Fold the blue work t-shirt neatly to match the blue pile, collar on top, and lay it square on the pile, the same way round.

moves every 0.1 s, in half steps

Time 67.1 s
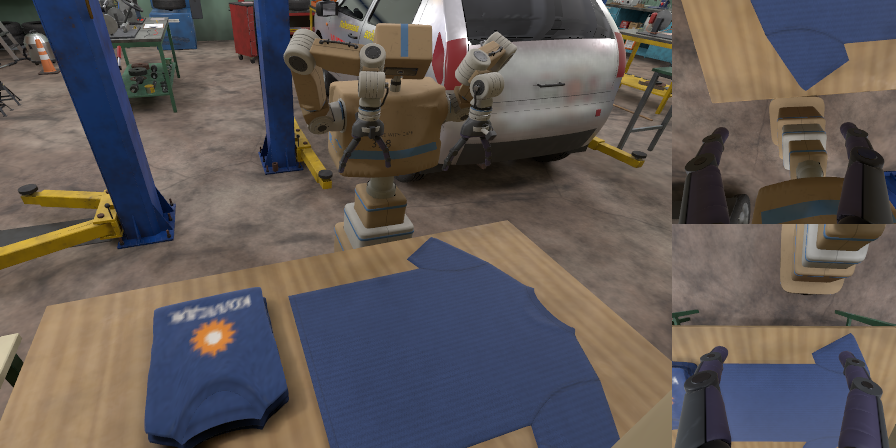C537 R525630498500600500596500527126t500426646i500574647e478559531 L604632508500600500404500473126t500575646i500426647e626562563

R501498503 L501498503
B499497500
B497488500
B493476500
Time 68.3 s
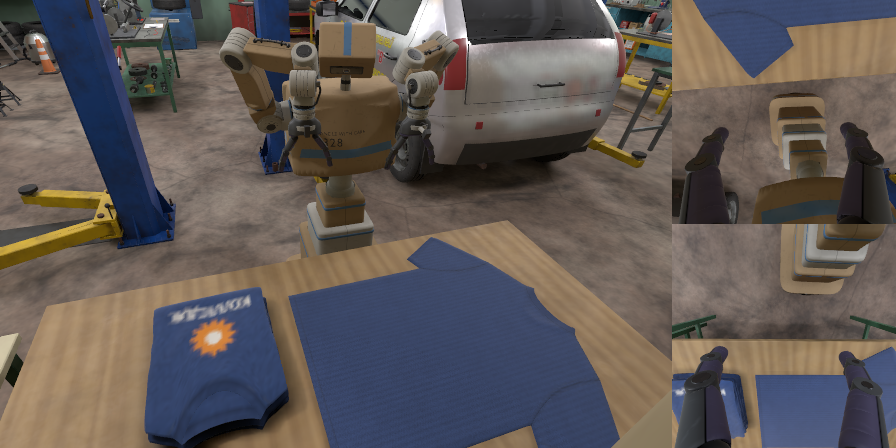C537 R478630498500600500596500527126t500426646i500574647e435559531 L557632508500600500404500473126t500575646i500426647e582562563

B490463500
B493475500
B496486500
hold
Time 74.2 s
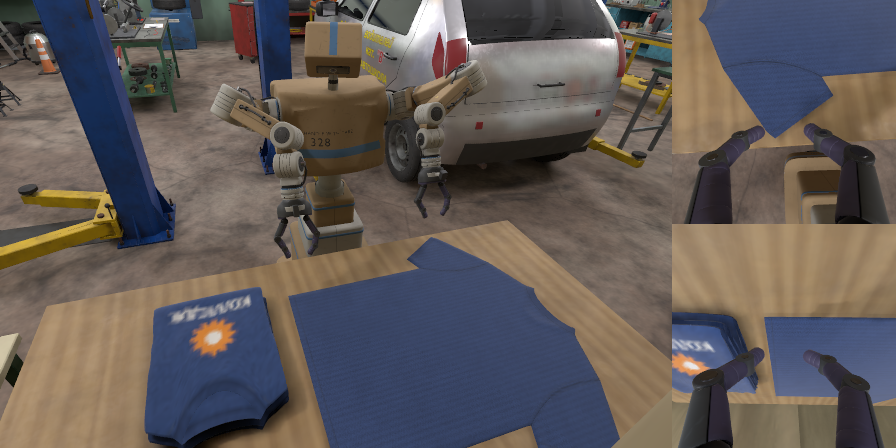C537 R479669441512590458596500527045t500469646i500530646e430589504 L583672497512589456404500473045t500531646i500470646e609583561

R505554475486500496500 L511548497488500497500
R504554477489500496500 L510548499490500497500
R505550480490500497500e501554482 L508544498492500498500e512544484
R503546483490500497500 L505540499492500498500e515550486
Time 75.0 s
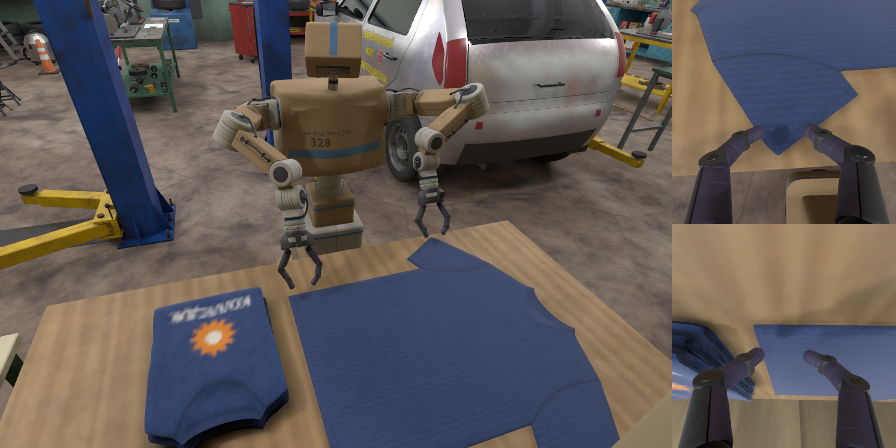C537 R481688433515584447596500527045t500469646i500530646e430606498 L586688495515583447404500473045t500531646i500470646e613599556

R498520499494500499500 L499518502496500500500
R500510500 L501508503
hold
hold
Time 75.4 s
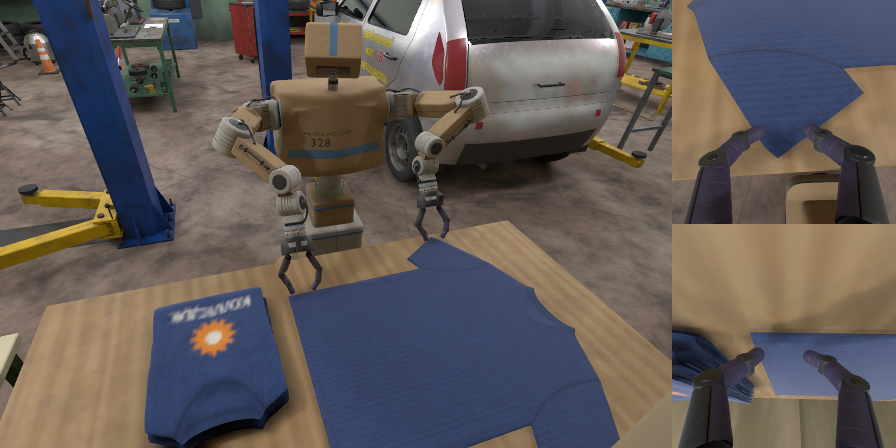C537 R481692432515582445596500527045t500469646i500530646e429609498 L587692495515582445404500473045t500531646i500470646e614601555

hold
R499498502 L497500501
R498502499 L498502499
R498504499 L498506499
R498506499 L498508499
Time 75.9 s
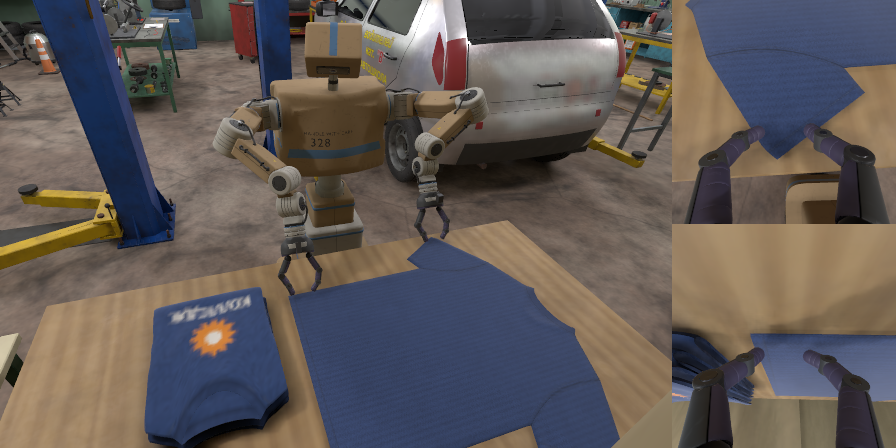C537 R481693432515582445596500527045t500469646i500530646e429610498 L586693495515582445404500473045t500531646i500470646e614602555

R500506500 L499508497
R500508500 L499506497e504518498
R500506500 L498504499e507522500
R500504500 L499504502e507522500
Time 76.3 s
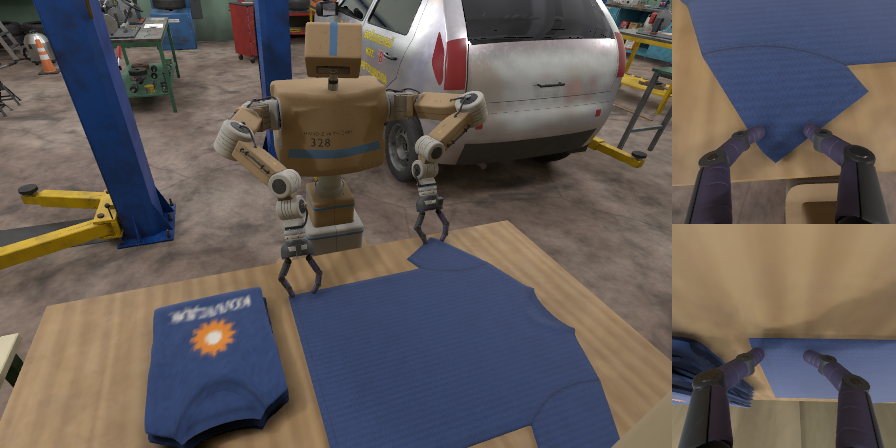C537 R481695431515582445596500527045t500469646i500530646e430611497 L586695494515582445404500473045t500531646i500470646e614605554

hold
R499498502
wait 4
L499496502
hold
hold
hold
R499498502 L499498502
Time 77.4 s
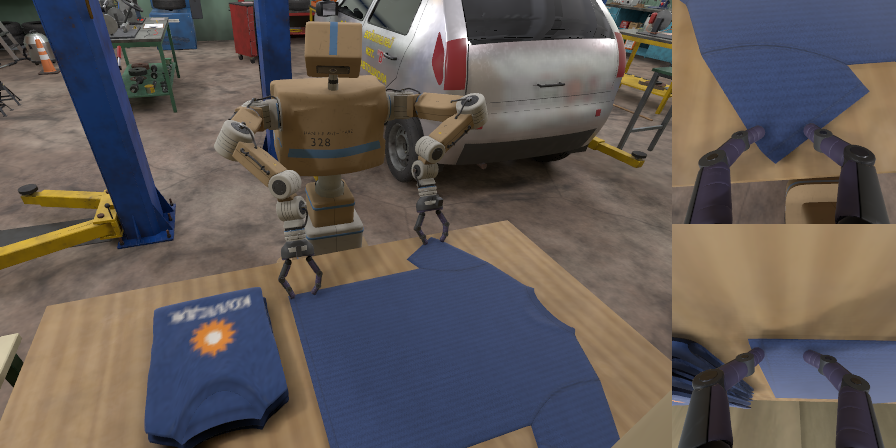C537 R481695431515582444596500527045t500469646i500530646e430611497 L586695494515582445404500473045t500531646i500470646e615606555

R499500502 L499500502
hold
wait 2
R498500503 L499500502
hold
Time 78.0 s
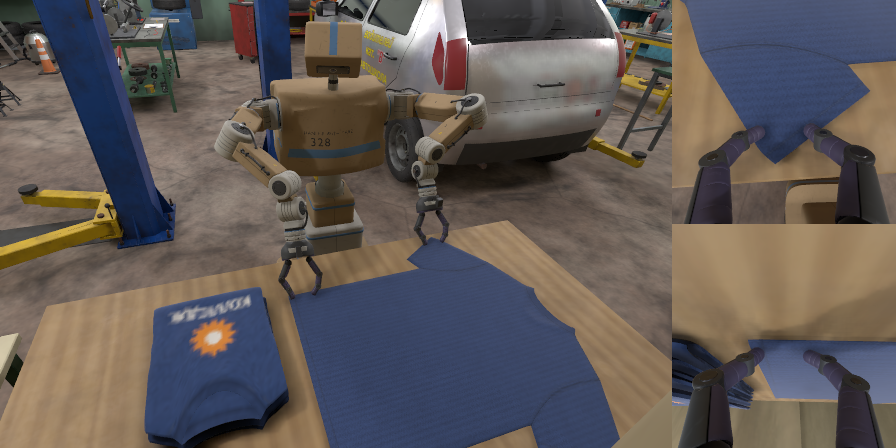C537 R481696431515582444596500527045t500469646i500530646e430612497 L586696494515582445404500473045t500531646i500470646e615606554

R499500502 L499500502
hold
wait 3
R500500504 L499500502
R500502504
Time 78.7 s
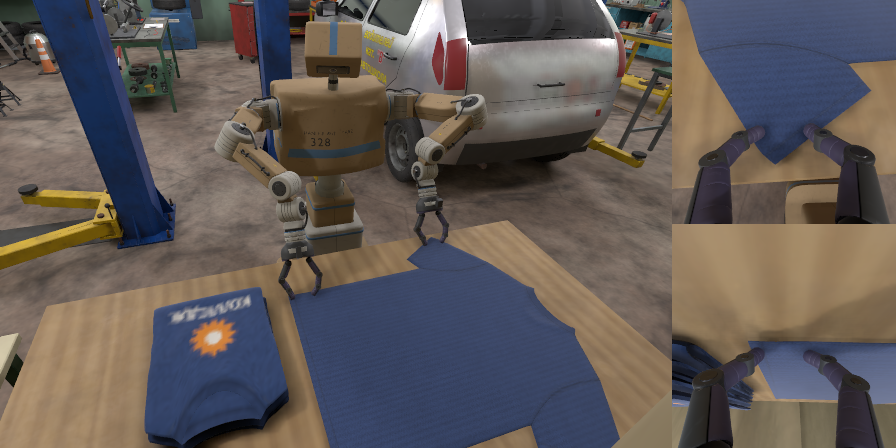C537 R481696431515582444596500527044t500469646i500530646e430612497 L586696494515582445404500473045t500531646i500470646e615607554

hold
R499500502i500500501
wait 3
Ri500501500
L499500502
L499502502
hold
Lt500500499
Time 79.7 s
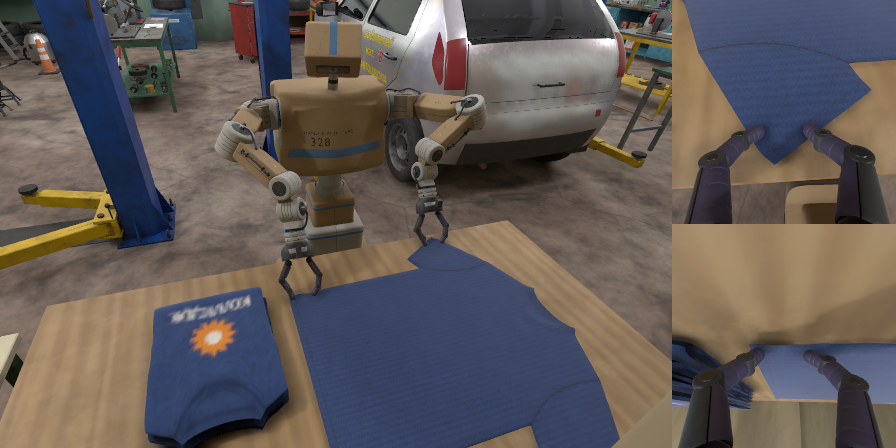C537 R481696431515582444596500527044t500469646i500530647e430612497 L586697494515582445404500473045t500531645i500470646e615607554

Rt500499500
Ri500501500
Li500500501
Lt500499500i500502500
Lt500495500i500508499
Lt500491499i500514497
Lt500491498i500515496
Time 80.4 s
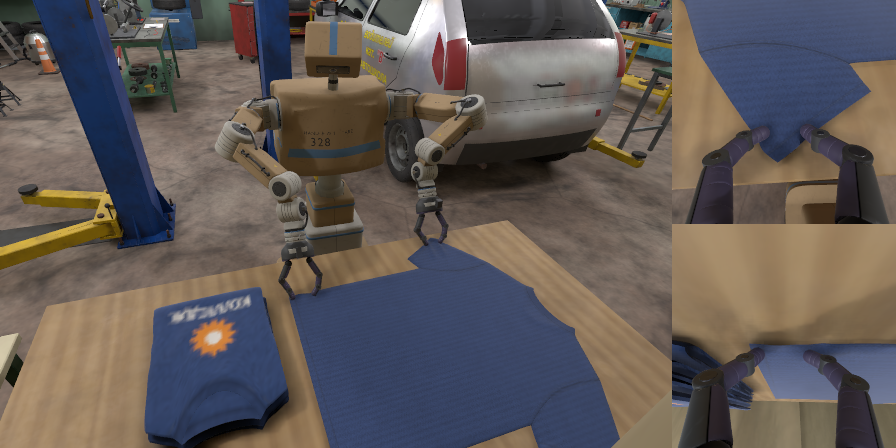C537 R481696431515582444596500527044t500469646i500530646e430612497 L586697494515582445404500473031t500526645i500478645e615607554

Lt500494499i500509498
Ri500501501 Lt500497500i500502500
Lt500499501i500498502
Rt500498501 Lt500500501i500497502
Rt500504500i500495500 L501500503t500495500i500504500
R501500503 Lt500485496i500519493
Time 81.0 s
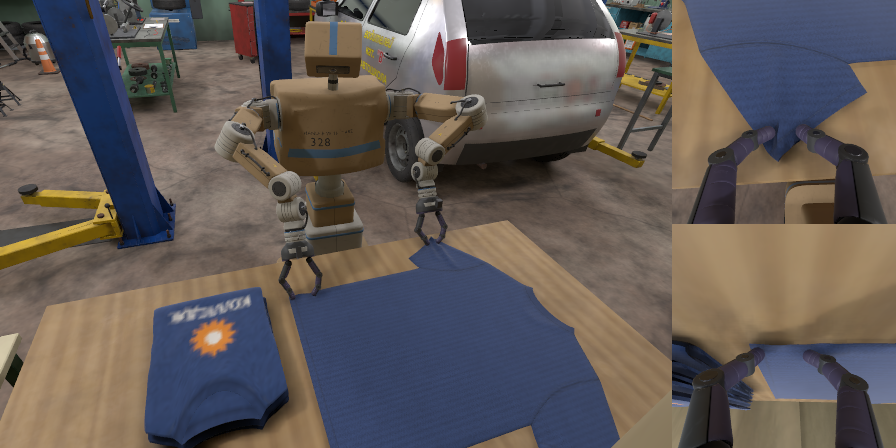C537 R481696431515582444596500527043t500470646i500530647e430612497 L586697494515582445404499473022t500521645i500483645e615607554

R502500504t500505500i500494500 Lt500475489i500532483
R504500505t500505500i500494500 Lt500475488i500533481
R504500505t500505500i500494500 Lt500479490i500527484
R504502505t500505500i500494500
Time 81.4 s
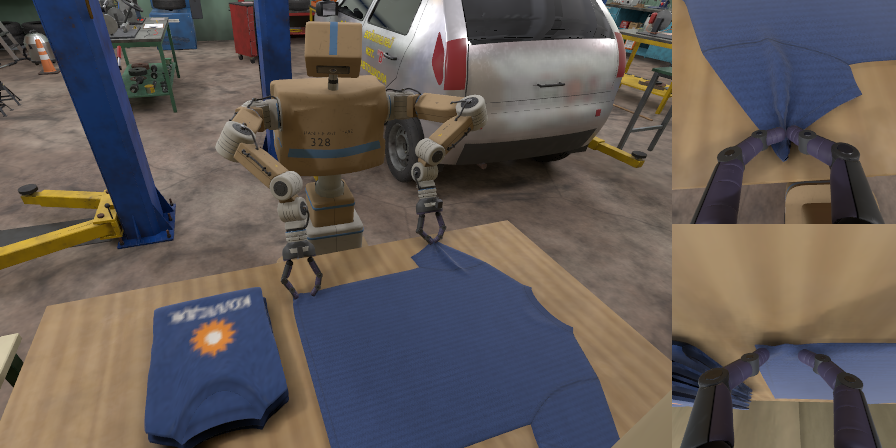C537 R482696431515582444596500527031t500476646i500524647e431612497 L586697494515582445404500473000t500511642i500495641e615607554

R504502505t500505500i500494500 Lt500479489i500528483
R504500505t500505500i500494500 Lt500478488
R504502505t500505500i500494500 Li500529482
R504502505t500505500i500494500
